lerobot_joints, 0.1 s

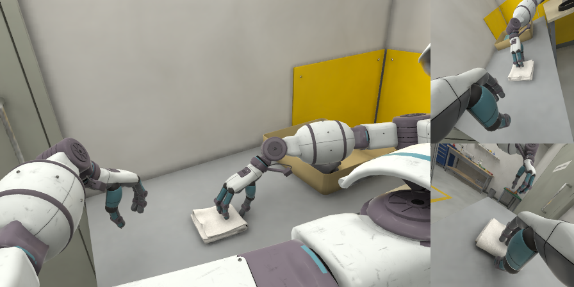R joints 98 28 -85 94 100 -40 -37, 682 158 29, -1 27 -96, 3 96 27, 40, tips 22 28 153, 30 89 154, 6 87 154. L joints 110 83 -80 100 114 -62 -45, 652 487 180, 1 0 -100, -58 82 -1, 46, tips 21 -25 153, 29 -91 154, 6 -91 154. Torso joints 406. Base. Camera -85 524 704, 83 -35 -44, -42 -90 -8
{"right_j1.pos": 98.1, "right_j2.pos": 27.5, "right_j3.pos": -84.5, "right_j4.pos": 93.6, "right_j5.pos": 99.8, "right_j6.pos": -40.1, "right_j7.pos": -36.6, "right_grip.pos": 33, "right_thumb_x.pos": 21.6, "right_thumb_y.pos": 27.9, "right_thumb_z.pos": 152.8, "right_index_x.pos": 29.7, "right_index_y.pos": 88.6, "right_index_z.pos": 154.3, "right_middle_x.pos": 5.8, "right_middle_y.pos": 87.4, "right_middle_z.pos": 154.1, "left_j1.pos": 109.9, "left_j2.pos": 83.5, "left_j3.pos": -80.1, "left_j4.pos": 99.7, "left_j5.pos": 114.3, "left_j6.pos": -62.0, "left_j7.pos": -45.2, "left_grip.pos": 38, "left_thumb_x.pos": 21.2, "left_thumb_y.pos": -25.1, "left_thumb_z.pos": 153.1, "left_index_x.pos": 29.3, "left_index_y.pos": -91.1, "left_index_z.pos": 154.3, "left_middle_x.pos": 5.7, "left_middle_y.pos": -91.1, "left_middle_z.pos": 154.2, "t1.pos": 406.2, "forward.pos": 0.0, "left.pos": 0.0, "turn_left.pos": 0.0}

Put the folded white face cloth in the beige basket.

{"right_j1.pos": 98.2, "right_j2.pos": 27.1, "right_j3.pos": -84.8, "right_j4.pos": 93.3, "right_j5.pos": 99.3, "right_j6.pos": -40.1, "right_j7.pos": -36.2, "right_grip.pos": 29, "right_thumb_x.pos": 21.6, "right_thumb_y.pos": 29.7, "right_thumb_z.pos": 152.9, "right_index_x.pos": 29.7, "right_index_y.pos": 84.7, "right_index_z.pos": 154.3, "right_middle_x.pos": 5.8, "right_middle_y.pos": 83.6, "right_middle_z.pos": 154.1, "left_j1.pos": 109.9, "left_j2.pos": 83.4, "left_j3.pos": -80.1, "left_j4.pos": 99.6, "left_j5.pos": 114.3, "left_j6.pos": -62.0, "left_j7.pos": -45.2, "left_grip.pos": 38, "left_thumb_x.pos": 21.2, "left_thumb_y.pos": -24.6, "left_thumb_z.pos": 153.1, "left_index_x.pos": 29.3, "left_index_y.pos": -91.1, "left_index_z.pos": 154.3, "left_middle_x.pos": 5.8, "left_middle_y.pos": -91.4, "left_middle_z.pos": 154.2, "t1.pos": 406.1, "forward.pos": 0.0, "left.pos": -0.1, "turn_left.pos": 0.0}
